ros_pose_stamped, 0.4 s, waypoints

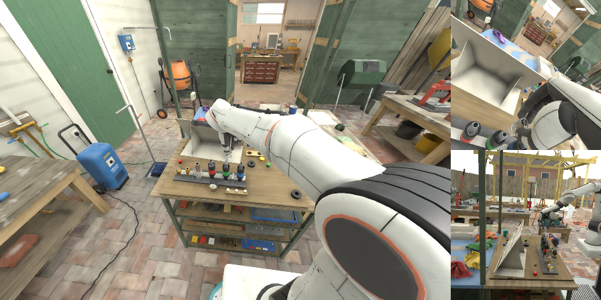R 596 214 244, 5 -1 -100, 98 -22 5, 18, tips 21 48 177, 34 86 178, 9 87 178, -15 61 79, -31 59 72. Base. Head 6 40. Camera 25 167 711, 76 9 -64, 11 -99 0
pose: {position: {x: 0.5961, y: 0.2136, z: 0.2437}, orientation: {x: 0.780, y: 0.625, z: 0.014, w: 0.018}}
gripper: {position: 0.0178}
thumb: {thumb_x: 0.0208, thumb_y: 0.0478, thumb_z: 0.1766}
index: {index_x: 0.0337, index_y: 0.0863, index_z: 0.1779}
middle: {middle_x: 0.0088, middle_y: 0.0875, middle_z: 0.1780}
ring: {ring_x: -0.0147, ring_y: 0.0610, ring_z: 0.0792}
little: {little_x: -0.0310, little_y: 0.0592, little_z: 0.0723}
base: {forward: 0.0000, left: 0.0000, turn_left: 0.000}
head: {pan: 0.113, tilt: 0.692}

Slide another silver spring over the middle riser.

pose: {position: {x: 0.5897, y: 0.2268, z: 0.2368}, orientation: {x: 0.780, y: 0.625, z: 0.013, w: 0.013}}
gripper: {position: 0.0032}
thumb: {thumb_x: 0.0214, thumb_y: 0.0587, thumb_z: 0.1736}
index: {index_x: 0.0327, index_y: 0.0811, index_z: 0.1764}
middle: {middle_x: 0.0088, middle_y: 0.0819, middle_z: 0.1761}
ring: {ring_x: -0.0147, ring_y: 0.0608, ring_z: 0.0790}
little: {little_x: -0.0303, little_y: 0.0591, little_z: 0.0724}
base: {forward: -0.0001, left: 0.0002, turn_left: 0.000}
